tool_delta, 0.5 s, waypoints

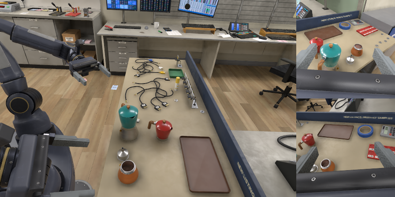R -116 330 227, 85 41 33, 32 8 -94, 110. L -201 366 675, 72 25 -65, -66 -4 -75, 110. Base. Camera 638, 3 56 82, 100 -5 0

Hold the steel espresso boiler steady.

R500369576505454453500 L423477542511507500500 B500500500
